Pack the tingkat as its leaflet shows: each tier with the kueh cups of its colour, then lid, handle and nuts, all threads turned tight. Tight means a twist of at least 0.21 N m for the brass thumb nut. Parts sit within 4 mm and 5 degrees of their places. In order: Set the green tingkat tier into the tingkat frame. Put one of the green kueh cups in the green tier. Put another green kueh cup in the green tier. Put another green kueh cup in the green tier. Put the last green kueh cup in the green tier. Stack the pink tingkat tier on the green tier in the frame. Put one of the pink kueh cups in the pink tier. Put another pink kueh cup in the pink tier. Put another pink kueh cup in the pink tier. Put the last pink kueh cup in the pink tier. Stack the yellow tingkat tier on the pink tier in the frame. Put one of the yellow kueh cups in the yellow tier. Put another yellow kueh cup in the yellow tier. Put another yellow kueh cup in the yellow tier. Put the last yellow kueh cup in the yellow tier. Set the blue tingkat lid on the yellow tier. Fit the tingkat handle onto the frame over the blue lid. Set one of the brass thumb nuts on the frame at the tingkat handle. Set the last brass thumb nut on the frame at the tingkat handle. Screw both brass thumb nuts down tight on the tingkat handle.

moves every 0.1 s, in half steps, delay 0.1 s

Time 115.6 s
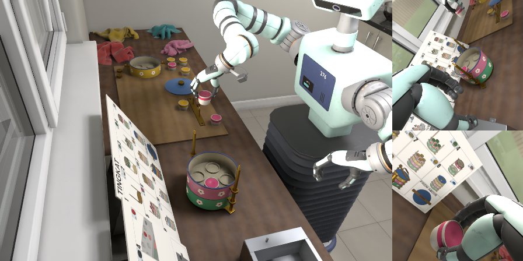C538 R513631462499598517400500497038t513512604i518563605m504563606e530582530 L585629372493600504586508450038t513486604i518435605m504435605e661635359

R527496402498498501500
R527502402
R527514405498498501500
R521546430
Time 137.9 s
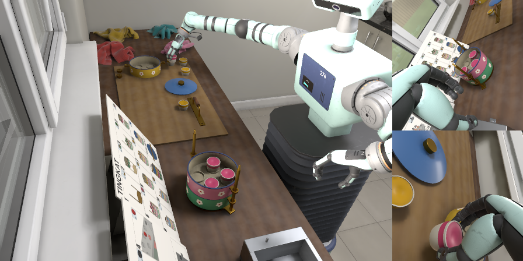C538 R478672623470594517451500413038t513512604i517562605m503563605e564626606 L585628372493600504586508450038t513486604i518435605m504435605e661635359

R516450411498494501500e542446528
R518466397497494500500
R519472394497492500500
R518474397497492500500
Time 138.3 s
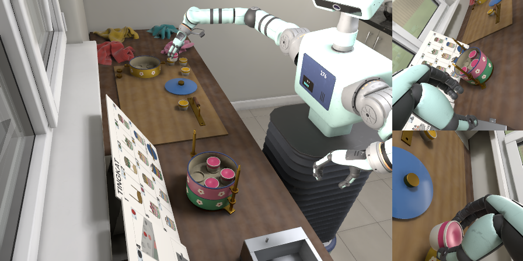C538 R481662603470594516455500411038t513512604i517562605m503563605e573614612 L585628372493600504586508450038t513486604i518435605m504435605e661635359

R518474397498494501500
R518472397498494501500e496460495
R518472397497492500500
R517472398497492500500
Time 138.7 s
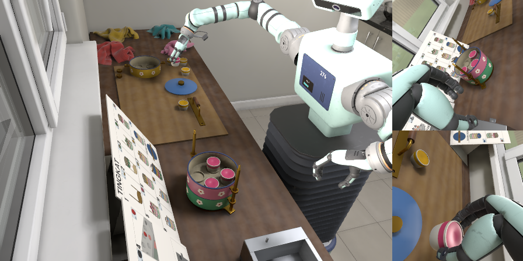C538 R484657580469594514459500409038t513512604i517562605m503563605e575605612 L585628372493600504586508450038t513486604i518435605m504435605e661635359

R517472398500494500500
R517472398500494500500
R517472398498494501500
R518472397498494501500
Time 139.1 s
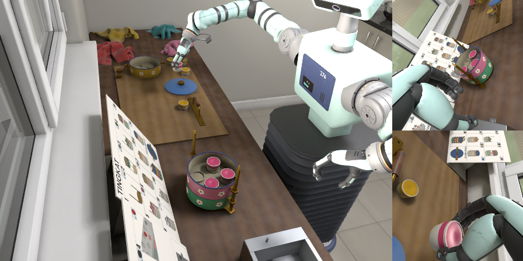C538 R487652557468594513463501407038t513512604i517562605m503563605e571603610 L585628372493600504586508450038t513486604i518435605m504435605e661635359

R519472398497492500500
R519472398497492500500
R518474400498494501500
R518474400500494500500
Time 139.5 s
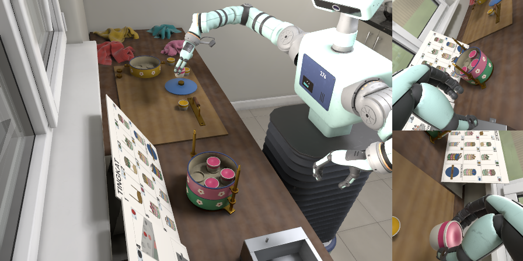C538 R491647535468594511468500405038t513512604i517562605m503563605e562609606 L585628372493600504586508450038t513486604i518435605m504435605e661635359

R519472398499494498500
R521472400497494500500
R522474399498494501500
R522474399498494501500
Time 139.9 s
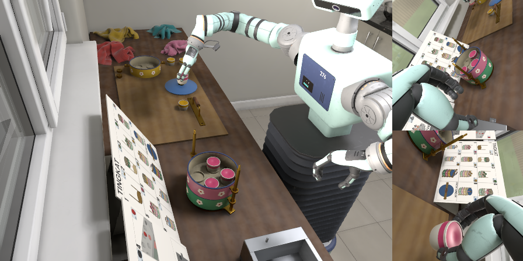C538 R495642512467594510472500404038t513512604i517562605m503563605e548614595 L585628372493600504586508450038t513486604i518435605m504435605e661635359

R521472400498494501500
R521472400500492500500
R519472401500492500500
R522474402497494500500
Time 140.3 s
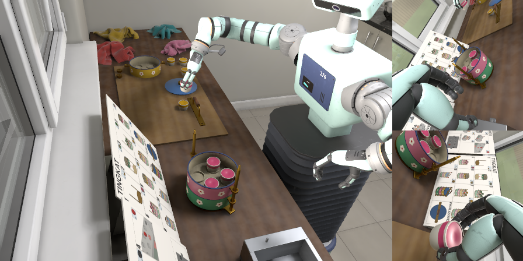C538 R499636489467594508477501403038t513512604i517562605m503563605e535615579 L585628372493600504586508450038t513486604i518435605m504435605e661635359

R522476402497494500500
R519476401498494501500
R521478400498494501500
R521482400498494501500
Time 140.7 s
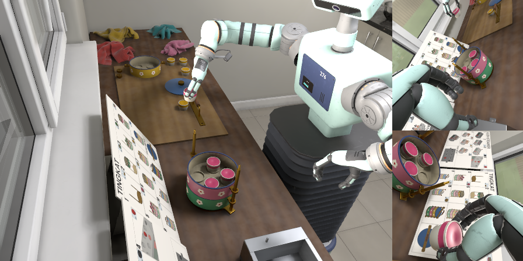C538 R502631466467594507481500402038t513512604i517562605m503563605e527612558 L585628372493600504586508450038t513486604i518435605m504435605e661635359

R519486398498494501500
R519490398498492501500
R519494401497492500500e508502400
R518496400497494500500e515504399
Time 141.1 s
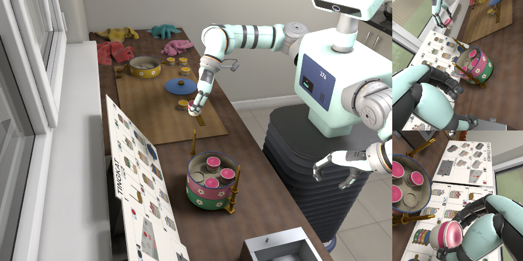C538 R506629443466594505486501401038t513512604i517562605m503563605e525609536 L585629372493600504586508450038t513486604i518435605m504435605e661635359

R518502400497494500500
R517514405498494501500
R511544430498496501500
R506576459
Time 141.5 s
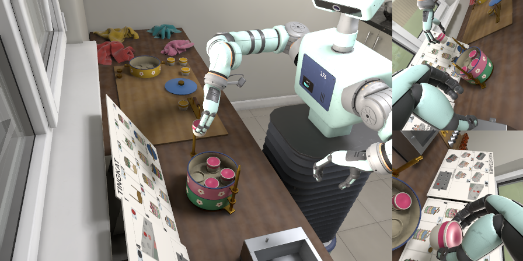C538 R510632421466594504490501400038t513512604i517563605m503563605e529609515 L585629372493600504586508450038t513486604i518435605m504435605e661635359

R503594485
R500602500
R499594506
R501582504498498501500
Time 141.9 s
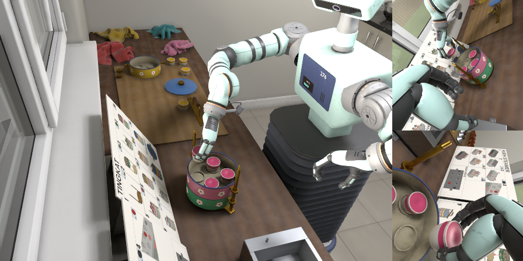C538 R510654417466594503491500400038t513512604i517563605m503563605e532620511 L585628372493600504586508450038t513486604i518435605m504435605e661635359

R502560503
R502538503
R502518503
hold
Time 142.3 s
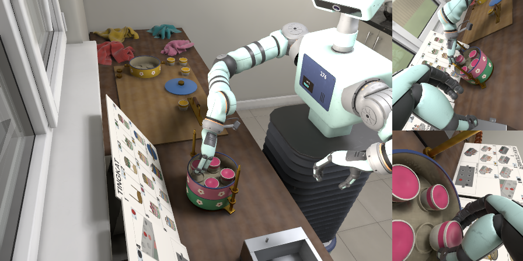C538 R510666417466594503492500400038t513512604i517562605m503563605e533629512 L585629372493600504586508450038t513486604i518435605m504435605e661635359

hold
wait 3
R501496504
hold
hold
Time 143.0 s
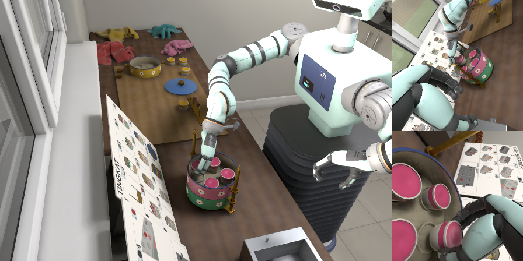C538 R510666417466594503492500400038t513512604i517562605m503563605e533629512 L585629372493600504586508450038t513486604i518435605m504435605e661635359

hold
R501510504499500496500
R501522504498500494500
R501524502499500496500
R501520502
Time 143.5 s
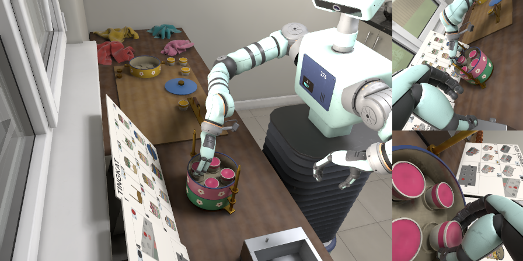C538 R510669417468595502492499400038t513512604i517562605m503563605e533631512 L585629372493600504586508450038t513486604i518435605m504435605e661635359

R504510502
R502500503
hold
hold
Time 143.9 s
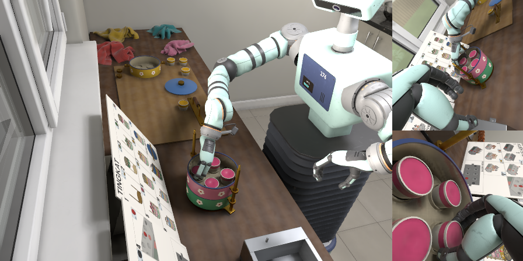C538 R510672417469595502492500400038t512512604i517562605m503563605e534632512 L585628372493600504586508450038t513486604i518435605m504435605e661635359

Rt501509499i500495499m500497499
R501498502499502498500t500503500i500498500m500499500
Rt500499500i500501500m500501500
R502494503500500500500t500499500i500501500m500501500
R502480503t500498500i500502500m500502500
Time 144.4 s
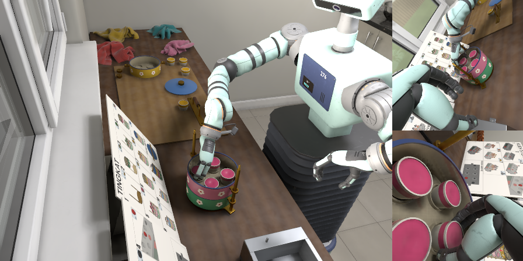C538 R510672417470595502491499400041t512510604i518563605m503564605e534633512 L585628372493600504586508450038t513486604i518435605m504435605e661635359

R501458502t500498500i500503500m500503500
R501432502t500495500i500507500m500507500
R501414504t500496500i500507500m500507500
R501400504t500498500
